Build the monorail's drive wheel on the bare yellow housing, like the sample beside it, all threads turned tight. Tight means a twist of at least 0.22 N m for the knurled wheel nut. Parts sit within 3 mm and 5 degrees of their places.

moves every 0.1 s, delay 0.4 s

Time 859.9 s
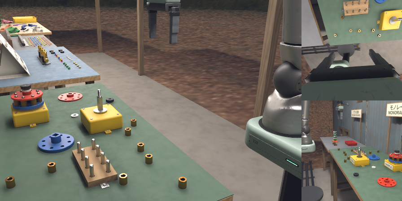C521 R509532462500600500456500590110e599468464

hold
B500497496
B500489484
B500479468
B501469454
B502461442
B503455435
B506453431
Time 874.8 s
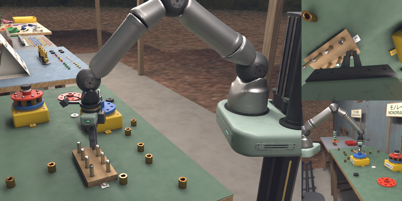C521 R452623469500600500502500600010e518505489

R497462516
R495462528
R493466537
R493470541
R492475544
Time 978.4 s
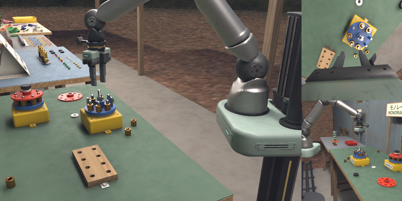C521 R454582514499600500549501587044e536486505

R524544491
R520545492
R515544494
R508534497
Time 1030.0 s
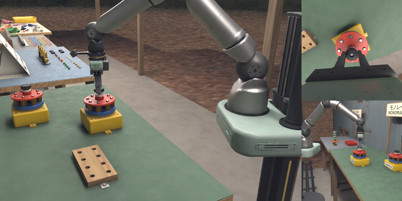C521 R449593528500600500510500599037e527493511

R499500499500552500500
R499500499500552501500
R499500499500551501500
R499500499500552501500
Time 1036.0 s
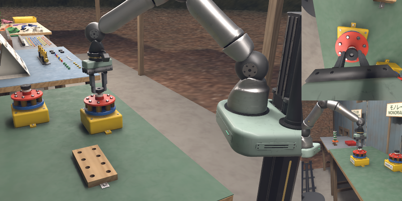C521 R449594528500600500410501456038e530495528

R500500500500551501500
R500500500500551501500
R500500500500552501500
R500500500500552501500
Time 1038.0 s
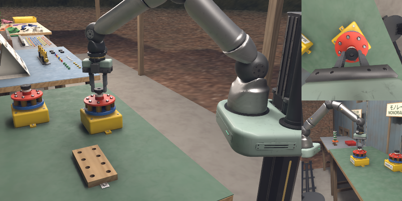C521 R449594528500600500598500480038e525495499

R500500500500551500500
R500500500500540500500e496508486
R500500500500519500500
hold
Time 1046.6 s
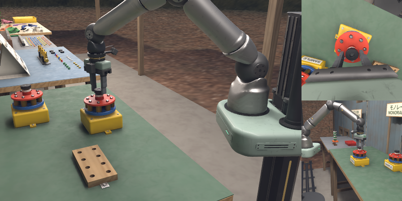C521 R449594528500600500588500453048e524496497

R500499500500449500500
R501500500501449500500
R500500500501449500500
R500500500500449500500
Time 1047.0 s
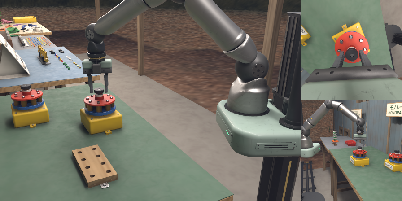C521 R449594528500600500598500519048e525495502

R500500500500449500500
R500500500500449499500
R500500500500449499500
R500500500500449500500
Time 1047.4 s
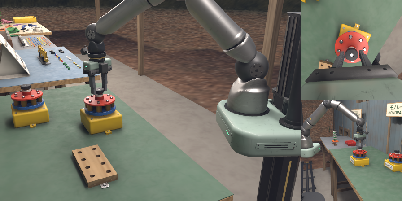C521 R449594528500600500549500587048e527493510

R500500500500449500500e502500510
R500500500500449500500
R500500500500449500500
R500500501500449500500
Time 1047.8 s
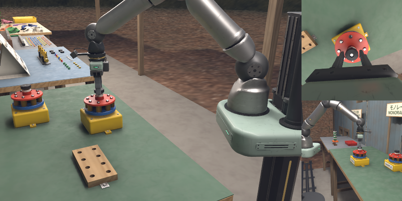C521 R449594528500600500473500596048e528493516

R500500500500449500500
R500500500500449500500
R500500500500449500500
R500501500500449500500
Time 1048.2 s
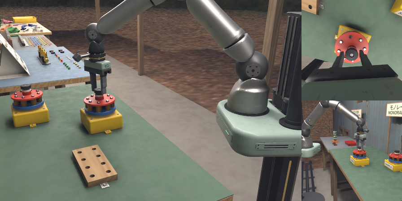C521 R449594528500600500418500558048e529493520

R500501500500449500500
R500500500500449500500
R500500500500453500500
R500500500500471500500
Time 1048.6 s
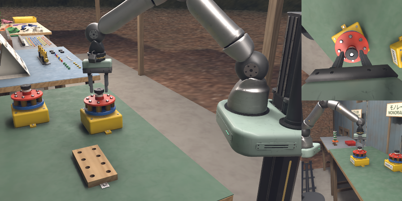C521 R449594528500600500401500484048e529494526

R500500500500490500500
hold
R500500500500500500500
hold
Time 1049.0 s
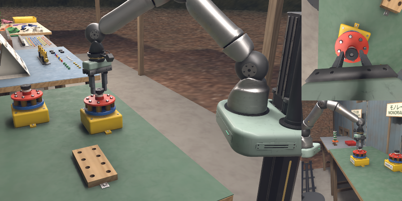C521 R449594528500600500444500417048e530496533

R500500500500501500460
R500500500500508500460
R500500500500517500461
R500500500500532500500
R500500500500545500500
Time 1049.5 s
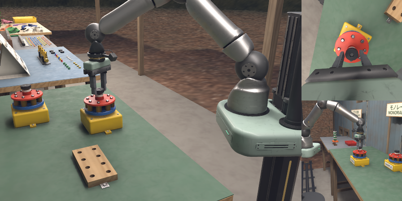C521 R449594528500600500447500416039e530496533

R500500500500550500500
R500500500500551500500
R500500500500551500500
R500500500500551500500
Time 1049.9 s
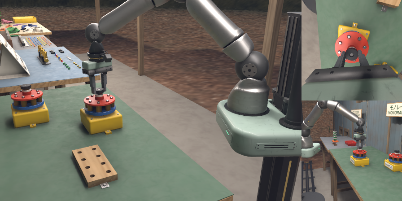C521 R449594528500600500420500440038e530495531

R500500500500551500500
R500500500500551500500
R499500500500551501500
R499500500500551501500
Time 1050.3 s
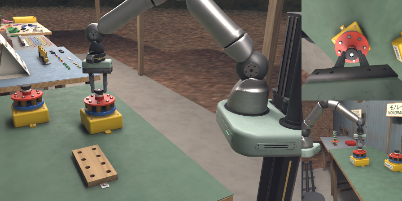C521 R449594528500600500403500523038e529494523

R499500500500551500500
R499500500500552500500
R499500500500552500500
R499500500500551500500
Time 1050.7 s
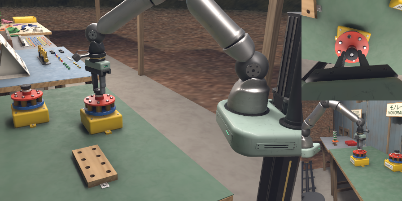C521 R449594528500600500446500584038e528493517

R499500500500551500500
R499500500500551500500
R499500501500551500500
R499500501500551500500
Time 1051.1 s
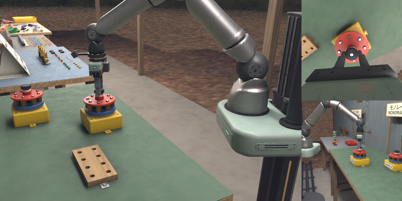C521 R449594528500600500521500598038e527493511

R499500501500551500500
R499500501500552500500
R499500501500552500500
R500500501501551500500
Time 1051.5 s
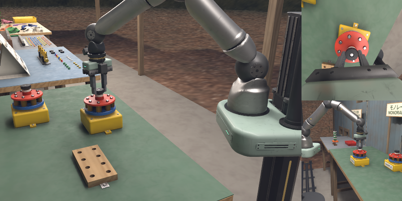C521 R449595528500600500584500555038e526494505

R500500501501551500500
R500500501500551500500
R500500501500551500500
R500500501500551500500
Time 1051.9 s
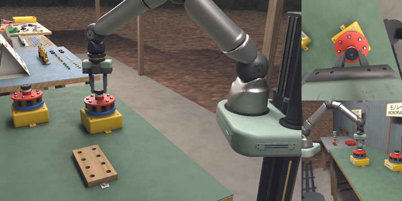C521 R449595528500600500598500480038e525496498

R500500501500551500500e496509482
R500500501500548500500
R501500501500530500500
hold
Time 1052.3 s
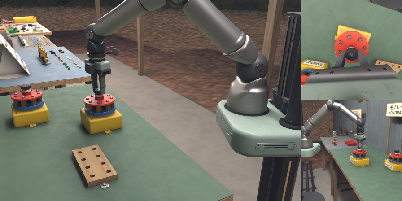C521 R449595528500600500556500417038e523498492

hold
R501500500500500500500
hold
R501500500500498500510
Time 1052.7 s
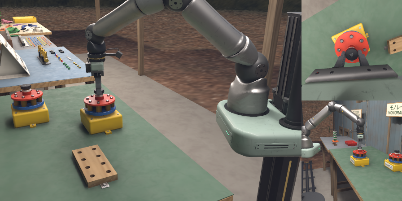C521 R449595528500600500513500401038e522501488

R501500500500492500500
R500500500500483500500
R500500500500468500500
R500500500500455500500
R500500501500450500500
R500500500501449500500
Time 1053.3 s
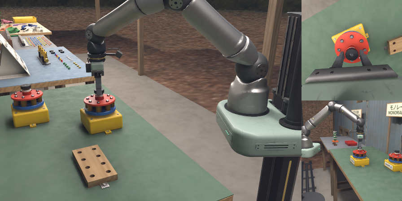C521 R449595528500600500521500402048e522500489

R500500500501448500500
R500500499500449499500
R500500500500449499500
R500500500500449500500
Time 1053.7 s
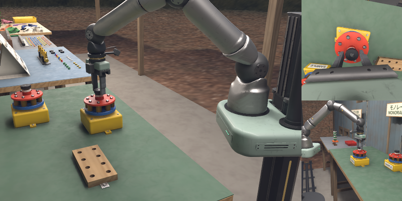C521 R449595528500600500577500436048e524497495

R500500500500449500500
R500500500500449500500
R500500500500449500500
R500500501500449500500
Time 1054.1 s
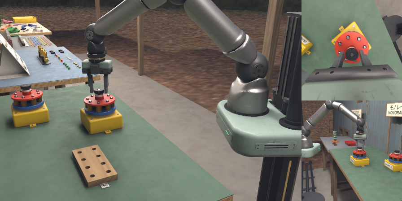C521 R449595528500600501600500509048e525495501

R500500500500449499500
R500500500500449499500
R500500500500449500500
R500500500500449500500
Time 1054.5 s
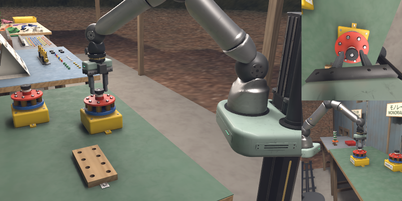C521 R449595528500600500564500576048e527494508

R500500500500449500500
R500500500500449500500
R500500500500449500500
R500500500500449500500
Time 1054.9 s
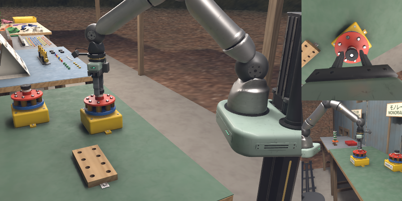C521 R449595528500600500502500600048e527493512

R500500500500449500500
R500500500500449500500
R500500500500449500500
R500500500500449500500
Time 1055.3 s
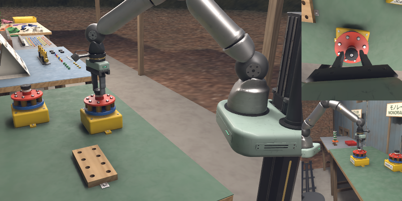C521 R449595528500600500431500573048e528493519

R500500500500449500500
R500500500500449500500
R500500500500449500500
R500500500500452500500
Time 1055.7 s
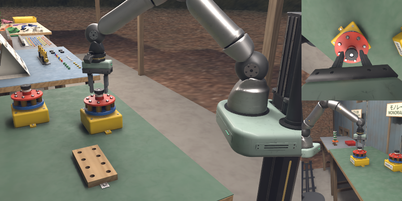C521 R449595528500600500400500503048e529494525

R500500500500471500500
R500500500500490500500
hold
hold
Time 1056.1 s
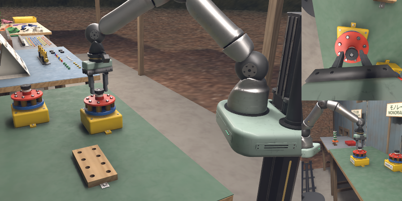C521 R449595528500600500433500426048e530496533

R500500500500508500460
R500500500500518500460
R500500500500532500461
R500500500500545500500
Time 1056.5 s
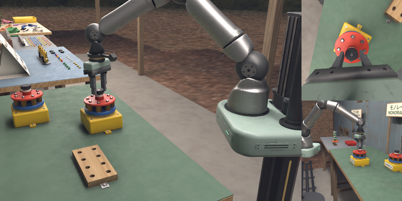C521 R449595528500600500447500415048e530497534

R500500500500550500500
R500500500500551500500
R500500500500552500500
R500500500500551500500
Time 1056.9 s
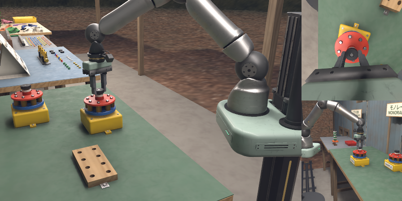C521 R449595528500600500426500433038e530496532

R500500500500551500500
R500500500500552500500
R499500500500551500500
R499500500500551500500
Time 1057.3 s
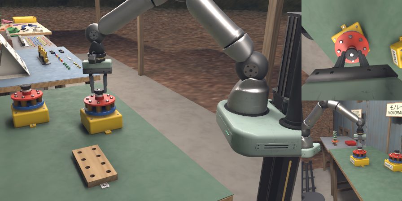C521 R449595528500600500401500513038e529494524

R499500500500551500500
R499500500500551500500
R499500500500551500500
R499500500500551500500
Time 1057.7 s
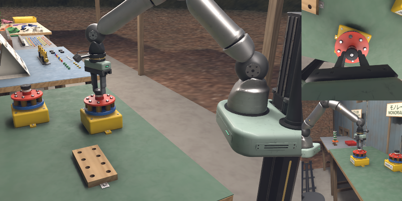C521 R449595528500600500439500579038e528493517

R499500500500551500500
R499500500500551500500
R499500501500551500500
R499500501500551500500e496503482
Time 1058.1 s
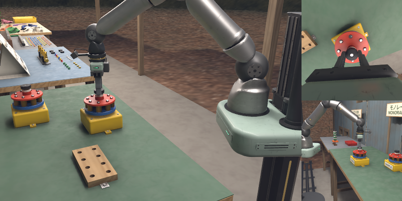C521 R449595528500600500512500599038e527494511

R499500501500551501500
R499500501500552501500
R500500501500552500500
R500500501500551500500
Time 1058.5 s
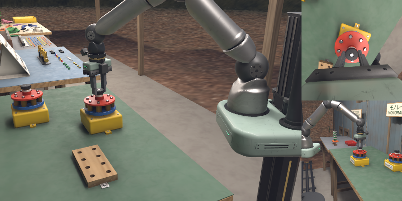C521 R449595528500600500578500563038e526495504

R500500501500551501500
R500500501500551500500
R500500501500551500500
R500500501501550500500
